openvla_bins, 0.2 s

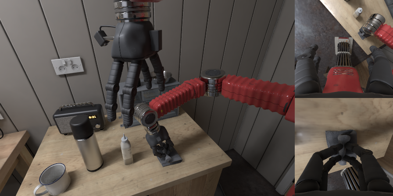R 81 239 648, 38 75 54, 88 -48 6, 2, tips 18 -9 145, 18 9 148, -18 4 145, -18 -13 146. L -15 1 309, 5 87 48, 47 -45 76, 126, tips 18 74 147, 18 -74 147, -18 -74 147, -18 74 147. Camera 1445, -5 -87 -48

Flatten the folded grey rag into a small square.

127 133 129 128 128 128 0 128 128 128 128 128 128 128 128 128 128 128 128 128 128 128 128 128 128 255 128 128 128 128 128 128 128 128 128 128 128 128
